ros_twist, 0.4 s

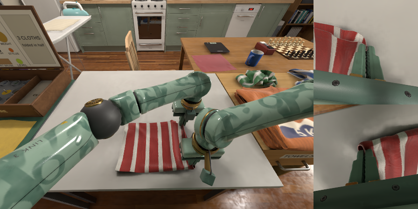R 376 -121 783, 1 5 -100, -5 100 5, 2. L 538 -110 783, 2 6 -100, 6 -100 -6, 4. Base. Head 0 46. Camera 212 0 1231, 70 0 -72, 0 -100 0

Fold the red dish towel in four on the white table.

right_twist: {linear: {x: -0.005, y: 0.058, z: 0.079}, angular: {x: -0.08, y: 0.00, z: 0.00}}
right_gripper: {position: 0.000}
left_twist: {linear: {x: -0.003, y: 0.055, z: 0.081}, angular: {x: -0.07, y: -0.01, z: -0.02}}
left_gripper: {position: 0.006}
cmd_vel: {linear: {x: 0.000, y: 0.000}, angular: {z: 0.000}}
head: {pan: 0.00, tilt: 0.00}
